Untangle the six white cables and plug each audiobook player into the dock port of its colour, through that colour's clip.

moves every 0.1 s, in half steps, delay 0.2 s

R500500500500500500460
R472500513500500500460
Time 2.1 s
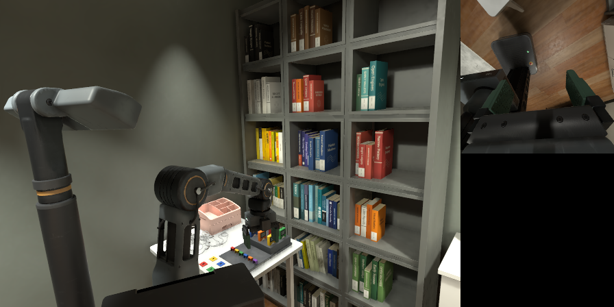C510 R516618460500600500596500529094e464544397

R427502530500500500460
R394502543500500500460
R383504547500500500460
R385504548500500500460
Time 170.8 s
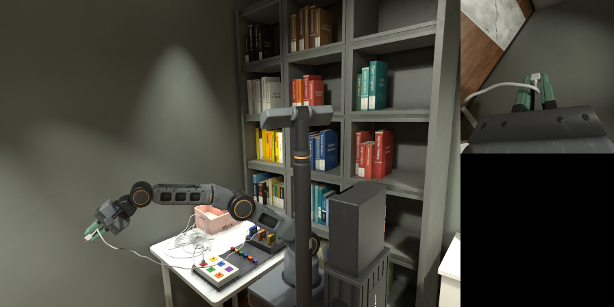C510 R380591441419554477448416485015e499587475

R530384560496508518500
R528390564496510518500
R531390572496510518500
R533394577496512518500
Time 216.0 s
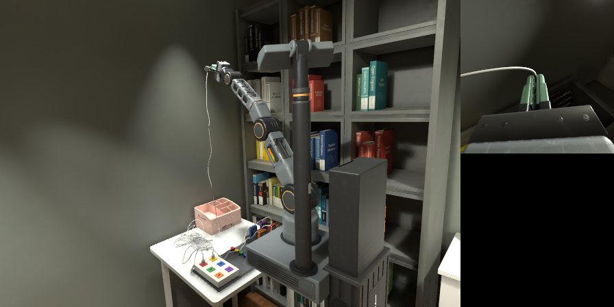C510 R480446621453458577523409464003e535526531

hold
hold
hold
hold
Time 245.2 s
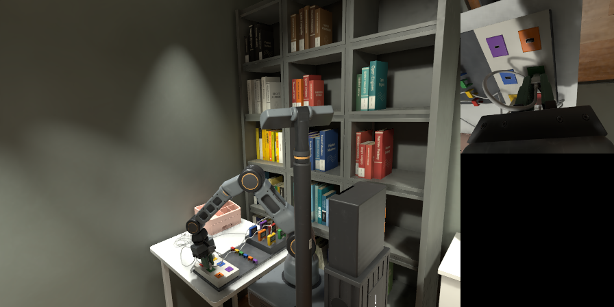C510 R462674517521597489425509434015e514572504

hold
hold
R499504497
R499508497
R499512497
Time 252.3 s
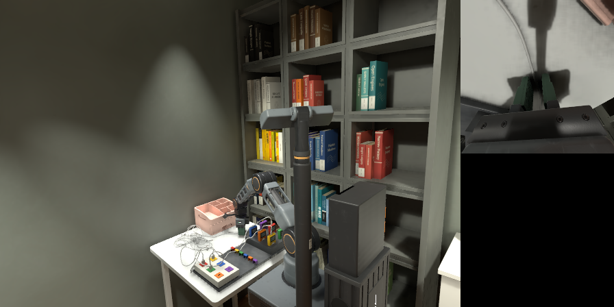C510 R504689614500600500517500599019e532591551

hold
hold
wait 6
R501504498500500500495
hold
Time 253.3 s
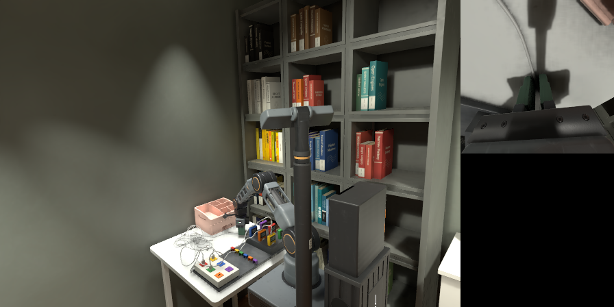C510 R504689614500600500517500599012e532591551

R500504500500500500497
hold
hold
hold
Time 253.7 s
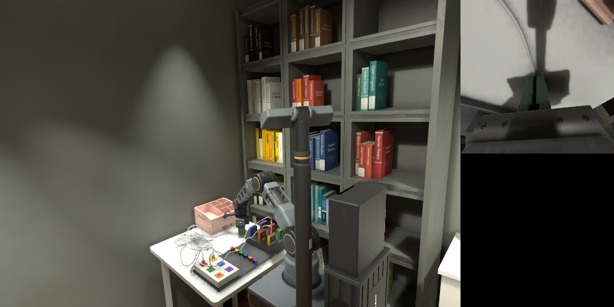C510 R504689614500600500517500599003e532591551

hold
R471490495500506500500
R443474489500512500500
R428464484500524500500
R429468482500536500500
R429482478500542500500
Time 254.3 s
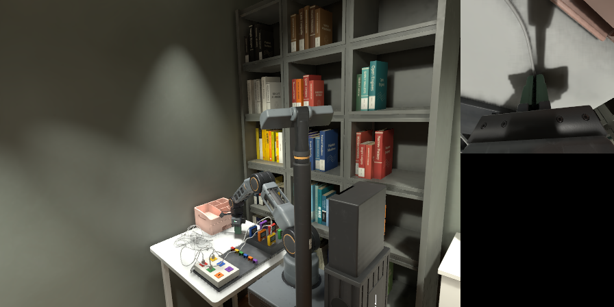C510 R496686613500600500523500597003e530591549

R429496472500542500500
R430508465499544502500
R435518465499542502500
R453528467500528500500
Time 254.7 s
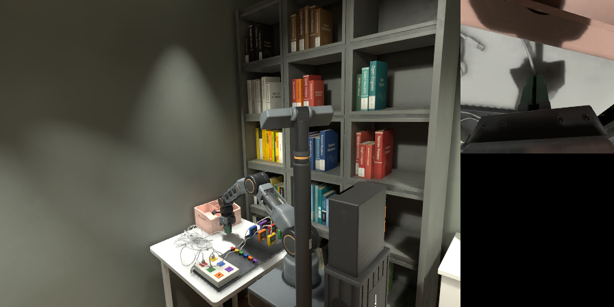C510 R482682607500600500550500586003e524591546

R473532472500514500500
R491522482
hold
hold
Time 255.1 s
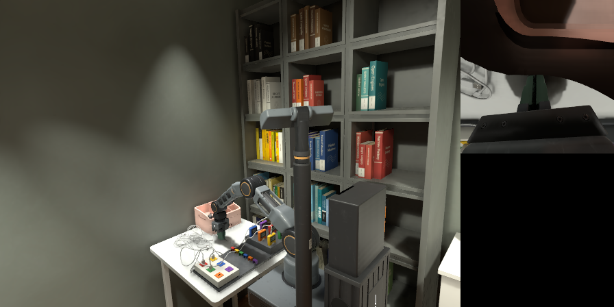C510 R473688601500600500565500576003e518594544

R502500501
hold
hold
R500500500500502500521
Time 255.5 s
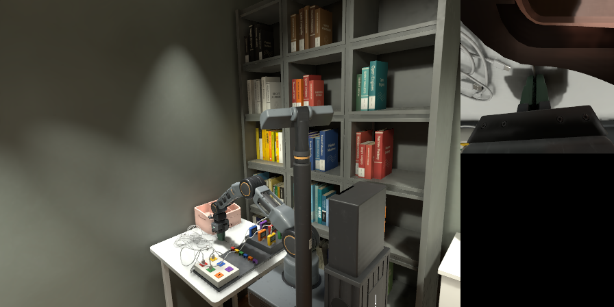C510 R473689601500600500565500576003e518594544

hold
R500500500500500500500
hold
hold
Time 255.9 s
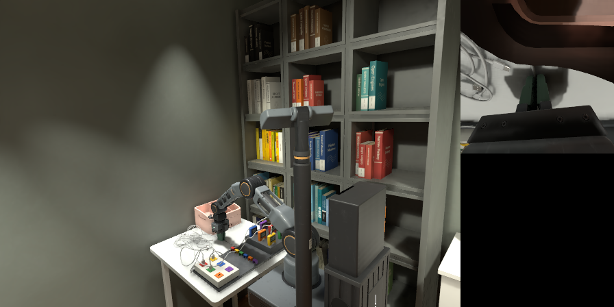C510 R473689601500600500565500576014e518594544

hold
R508492493
R525476479
R537464468
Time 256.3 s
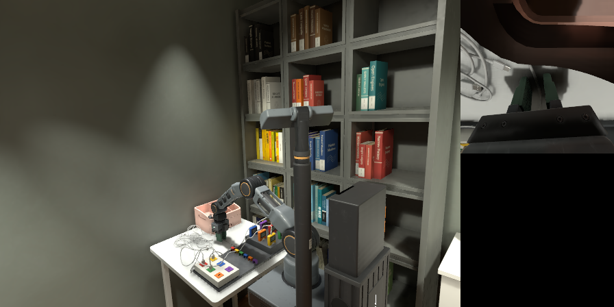C510 R474688600500600500565500576024e518593544

R541460464
R531470470
hold
R503498497
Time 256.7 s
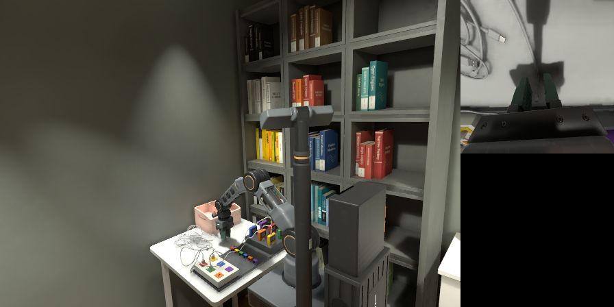C510 R480682594500600500565500576024e522585540

hold
hold
hold
R517504468500530500500
R530506441500556500500
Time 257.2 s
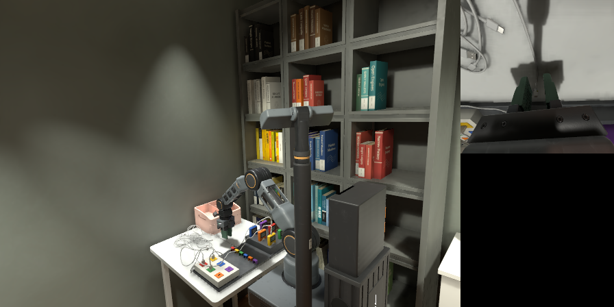C510 R482681593500600500565500576024e524582538

R525504450500544500500
R508502482500518500500
hold
hold
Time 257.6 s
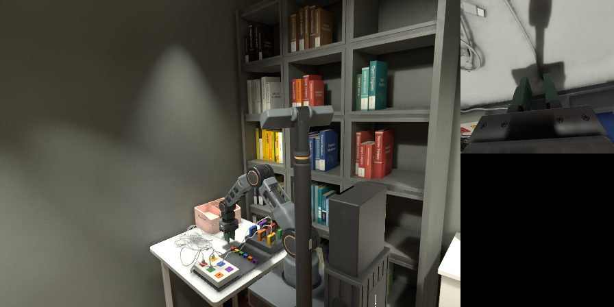C510 R486681585500600500582500557024e526578534

hold
hold
R508518497500494500500
R511536494500488500500
R511540496500490500500
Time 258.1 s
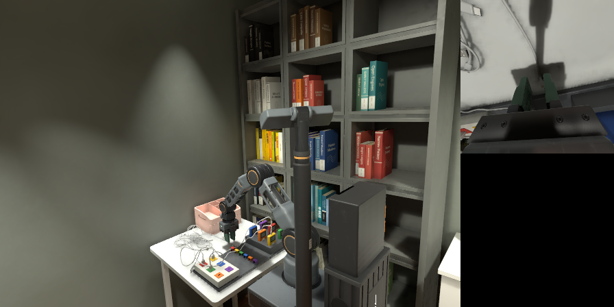C510 R486682585500600500583500556024e526578534

R503530497
R501516498
hold
hold
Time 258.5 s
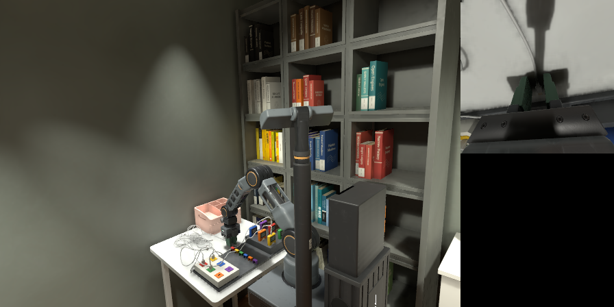C510 R488689584500600500580500560024e525580536

hold
R500502500500500500476
hold
hold
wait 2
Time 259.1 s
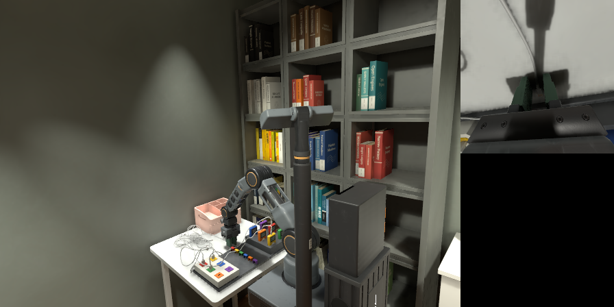C510 R488689584500600500580500560018e525580536

hold
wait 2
R497484501515496511500
R496468500530492525500
R493462490538490531500
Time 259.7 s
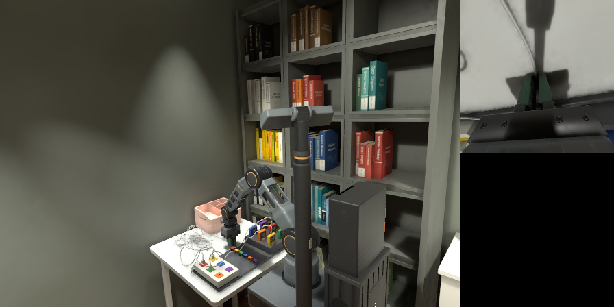C510 R488689584500600500580500560010e525580536

R493474481536490528500
R495486487523494517500
R498494495
hold
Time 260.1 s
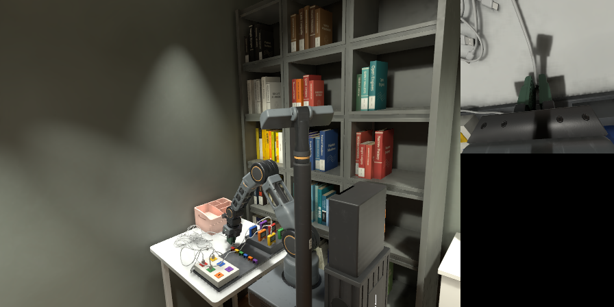C510 R486683583481596522576500565010e531571528

hold
hold
R502500501500500500508
hold
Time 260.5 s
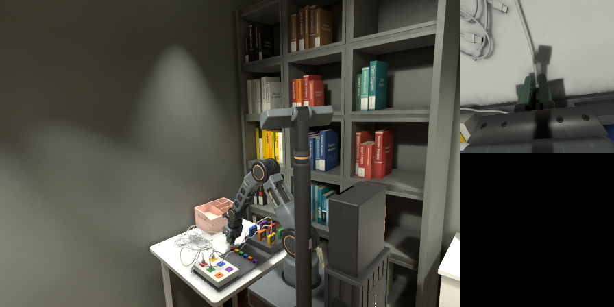C510 R486682582478594526575500566010e531570526

R500500500
hold
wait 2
R508510493
R514518484
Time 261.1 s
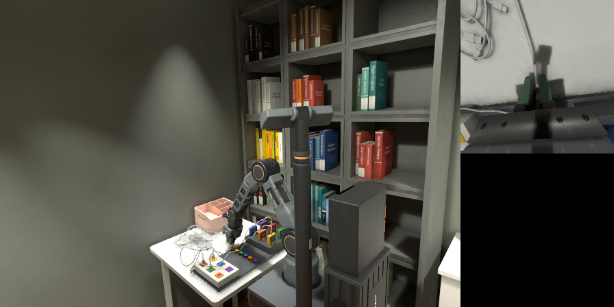C510 R486682582478594526575500566011e531570526

R515516483
R511506485
R510498489
R509494491498498499500
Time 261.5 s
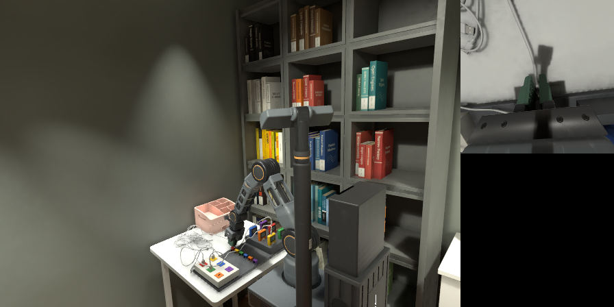C510 R489685579478594526575500566011e532570526

R510494487494498495500
R513494486487500490500
R513496486483500485500
R513500486480500482500
